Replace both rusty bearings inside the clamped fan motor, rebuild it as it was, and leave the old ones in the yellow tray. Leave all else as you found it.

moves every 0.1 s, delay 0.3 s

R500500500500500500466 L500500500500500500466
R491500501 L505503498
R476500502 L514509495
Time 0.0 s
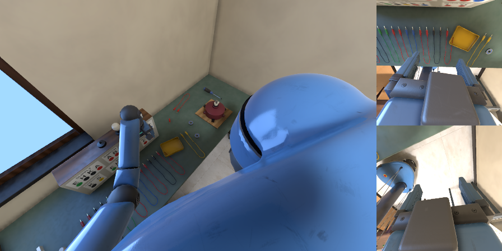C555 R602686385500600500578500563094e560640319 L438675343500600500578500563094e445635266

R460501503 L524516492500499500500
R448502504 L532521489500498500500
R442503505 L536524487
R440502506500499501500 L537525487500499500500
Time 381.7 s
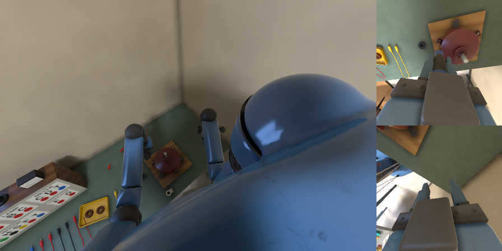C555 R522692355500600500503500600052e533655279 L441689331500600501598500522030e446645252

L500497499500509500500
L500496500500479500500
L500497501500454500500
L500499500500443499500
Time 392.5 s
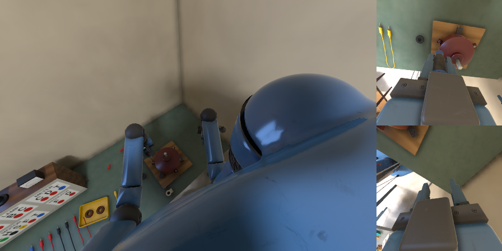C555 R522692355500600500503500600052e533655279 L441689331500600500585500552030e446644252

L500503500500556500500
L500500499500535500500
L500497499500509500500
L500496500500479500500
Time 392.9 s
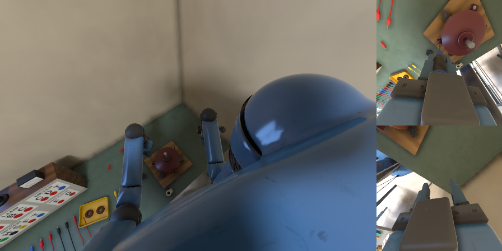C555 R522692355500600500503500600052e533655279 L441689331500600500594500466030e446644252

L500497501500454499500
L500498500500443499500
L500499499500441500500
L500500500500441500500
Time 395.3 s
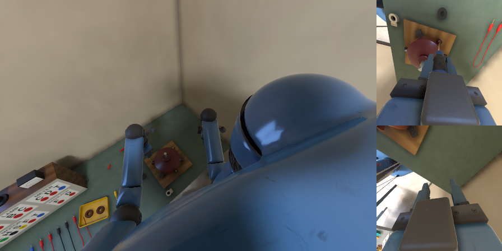C555 R522692355500600500503500600052e533655279 L441690331500600500436499577030e446644252

L500502500500557500500
L500502500500557500500
L500502500500557500500
L500502500500557500500
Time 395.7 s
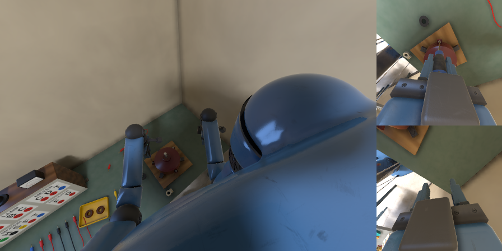C555 R522692355500600500503500600052e533655279 L441690331500600500515500599030e446644252

L500502500500557500500
L500502500500557500500
L500502500500557500500
L500502500500557500500
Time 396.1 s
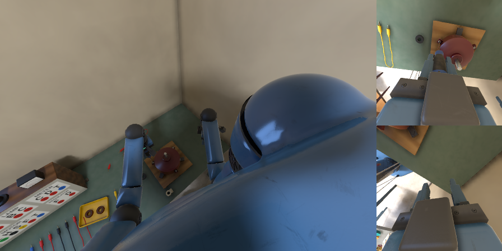C555 R522692355500600500503500600052e533655279 L441690331500600501584500555030e446644252

L500502499500557500500
L500502499500556500500
L500502499500549500500
L500502500500541500500
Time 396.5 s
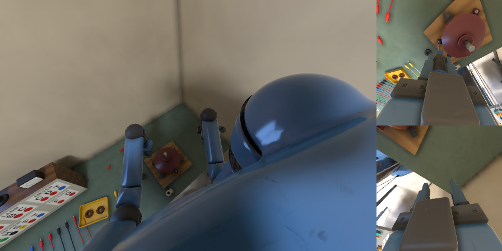C555 R522692355500600500503500600052e533655279 L441690331500600501597500474030e446644252

L500502500500537500500
L501502499500534500500
L501502499500522500500
L500502499500510500500
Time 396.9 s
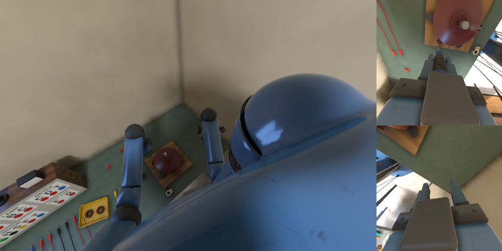C555 R522692355500600500503500600052e533655279 L441690331500600501560500420030e446644252

hold
hold
L500500500500498500500
L501499500500495500500
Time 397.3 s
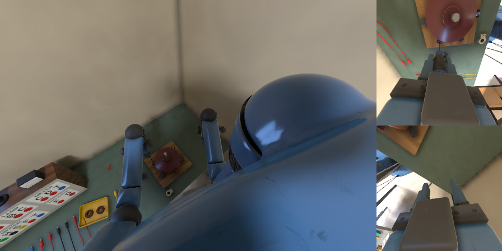C555 R522692355500600500503500600052e533655279 L441690331500600501539501408030e446645252

L501496500500496500500
L500492500500498500500
L501484500500497500500
L503478499499491500500
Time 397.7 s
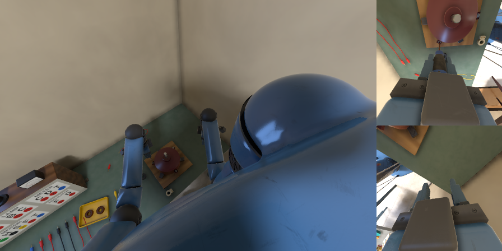C555 R522692355500600500503500600052e533655279 L441690331500600501543501410030e447645251

L509483497499474500500
L516491494500456500500
L520497492500448500500
L521497492500446500500
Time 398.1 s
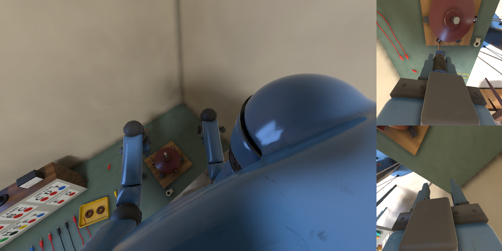C555 R522692355500600500503500600052e533655279 L442683330500600500554500416030e447644253

L521497492500445499500
L521498492500445499500
L520498492500445500500
L520498493500445500500
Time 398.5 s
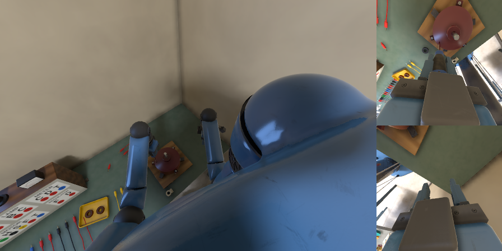C555 R522692355500600500503500600052e533655279 L451681327500600500598500478030e449645251

L521499493500445499500
L521501492500445499500
L521502492500445500500
L520501492500445500500
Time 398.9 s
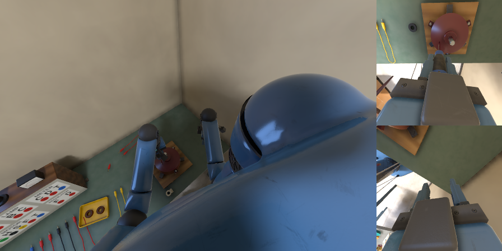C555 R522692355500600500503500600052e533655279 L460680324500600501582500558030e453646248

L520501492500445499500
L520502492500445499500
L520502492500445500500
L520503493500447500500
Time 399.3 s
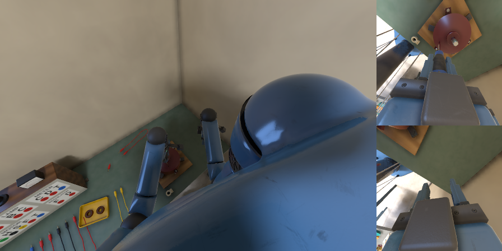C555 R522692355500600500503500600052e533655279 L469681321500600500513500599030e455647246

L515506495500460500500
L509510496500475499500
L504507498500488499500
hold
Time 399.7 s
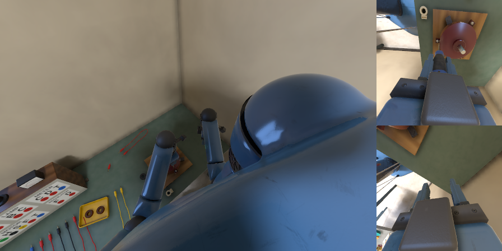C555 R522692355500600500503500600052e533655279 L477683318500600500438500579030e458648244

hold
L500505500
L500510500
L500510500
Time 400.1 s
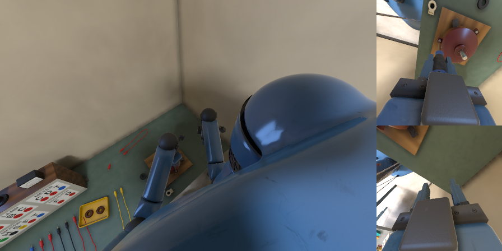C555 R522692355500600500503500600052e533655279 L479685317501600500427500568030e459648243

L500508500
hold
hold
L500502500500525501500
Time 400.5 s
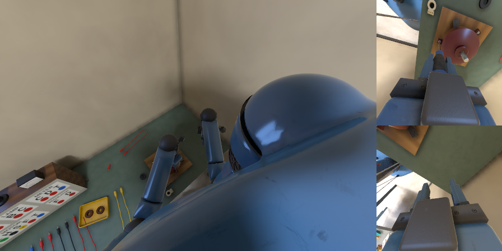C555 R522692355500600500503500600052e533655279 L479689317500600500427500568030e458648242

L500502500500550501500
L499502500500559500500
L499502500500559500500
L499502500500560500500
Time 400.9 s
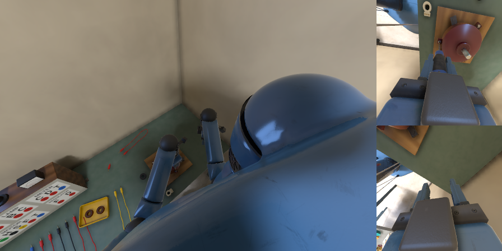C555 R522692355500600500503500600052e533655279 L479689317500600500446500584030e458648242

L500502500500560500500
L500502500500560500500
L500502500501560500500
L500502500501560500500
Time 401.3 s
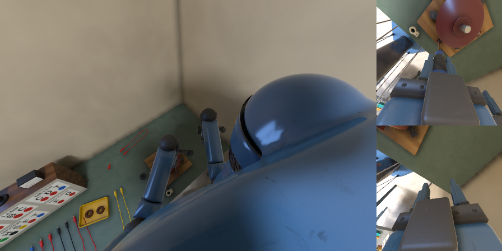C555 R522692355500600500503500600052e533655279 L479689317500600500532500595030e458648242

L500502500500560500500
L500502500500560500500
L500502500500560500500
L500502500500560500500
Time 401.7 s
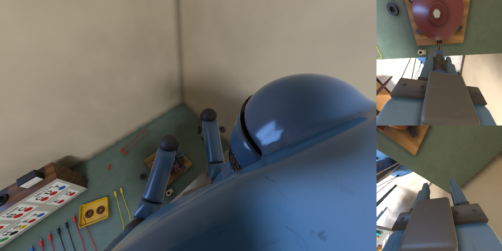C555 R522692355500600500503500600052e533655279 L479689317500600500594500534030e458648242

L500501500500556500500
L500498500500535500500
L500495500500509500500
L500495500500478500500
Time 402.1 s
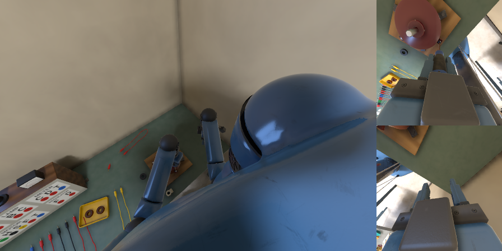C555 R522692355500600500503500600052e533655279 L479689317500600500586500449030e458648242

L500497500500453500500
L500499500500443500500
L500499499500441500500
L500499499500441500500
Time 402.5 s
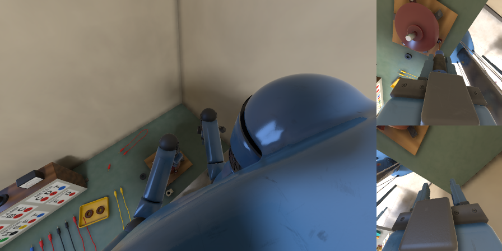C555 R522692355500600500503500600052e533655279 L479688317500600500588500453030e459648242

L500500500500441500500
L500500500500441500500
L500499500500441500500
L500499499500440500500
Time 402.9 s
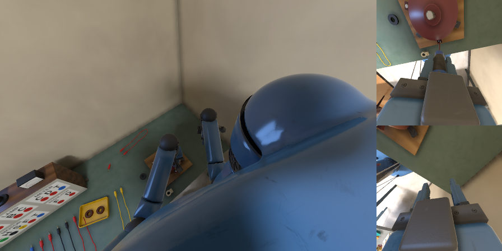C555 R522692355500600500503500600052e533655279 L479688317500600500592500539030e459648242

L500499499501440500500
L500500500501441500500
L500500500500441500500
L500500500500441500500
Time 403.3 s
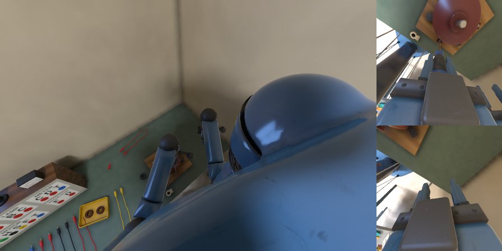C555 R522692355500600500503500600052e533655279 L479688317500600500527500596030e459648242

L500500500500444500500
L500503500500460500500
L500506500500478500500
L500505499500491500500
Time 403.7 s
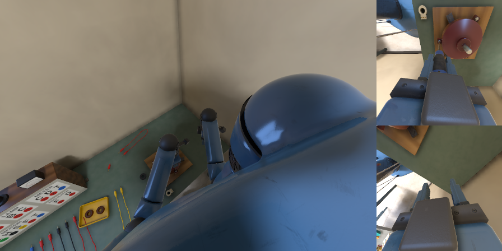C555 R522692355500600500503500600052e533655279 L479688317500600500442500581030e459648242

hold
hold
hold
L500504500500525500500
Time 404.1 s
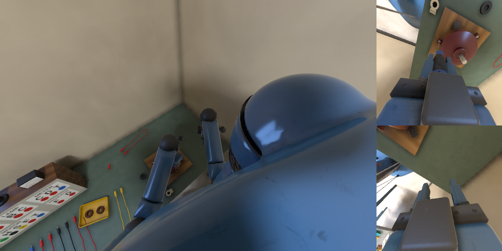C555 R522692356500600500503500600052e533655280 L479689318500600500420499560030e459648243

L499504500500550500500
L499504500500559500500
L500504500500560500500
L500504500500561500500
